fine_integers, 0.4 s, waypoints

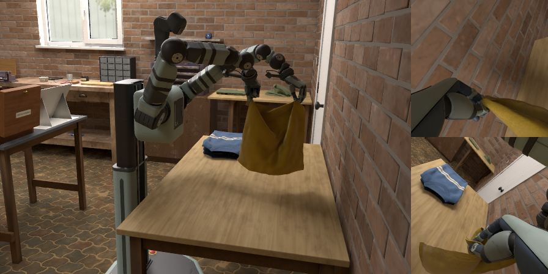R 451 -31 1174, 1 0 -100, 30 95 0, 0, tips 12 35 103, 14 43 104, 6 37 53, -8 36 47. L 645 27 1175, 10 -4 -99, -89 43 -11, 0, tips 12 -38 105, 19 -45 106, 4 -38 103, -11 -38 102. Base. Camera 596 -1590 1438, -20 94 -26, 98 21 2
45104,-3115,117366,4783,30981,58,0,1240,3492,10332,1415,4338,10382,569,3747,5274,-830,3647,4676,64519,2733,117543,-16347,26061,-1403,0,1239,-3845,10453,1892,-4534,10639,406,-3774,10324,-1098,-3818,10180,0,0,0

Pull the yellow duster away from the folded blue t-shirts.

42763,-1915,117314,4793,30978,57,38,1655,6295,8757,1998,1734,8718,559,3775,5316,-827,3664,4752,62799,3619,117499,-15944,26327,-1383,4,1739,-7098,8516,1517,-2199,9433,421,-3191,9972,-1098,-3811,10180,-6,-24,-1
